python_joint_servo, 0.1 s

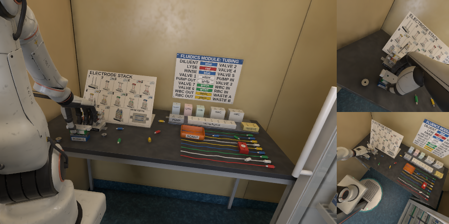R joints -25 -12 143 -62 23 69, 481 147 66, 6 0 -100, 100 -1 6, 35, tips 22 44 178, 31 100 181, 5 100 182, -18 117 173, -40 121 155. Torso joints 463. Base. Camera -233 -301 500, 92 4 -39, 8 -99 9
arm.servo_j([-0.436, -0.213, 2.497, -1.078, 0.397, 1.199])
arm.gripper.move(0.035)
arm.move_thumb(0.022, 0.044, 0.178)
arm.move_index(0.031, 0.100, 0.181)
arm.move_middle(0.005, 0.100, 0.182)
arm.move_ring(-0.018, 0.117, 0.173)
arm.move_little(-0.040, 0.121, 0.155)
torso.move(0.463)
base.move(0.000, 0.000, 0.000)

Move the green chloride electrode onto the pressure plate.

arm.servo_j([-0.436, -0.204, 2.503, -1.110, 0.388, 1.237])
arm.gripper.move(0.020)
arm.move_thumb(0.021, 0.058, 0.175)
arm.move_index(0.030, 0.092, 0.180)
arm.move_middle(0.006, 0.091, 0.179)
arm.move_ring(-0.018, 0.118, 0.173)
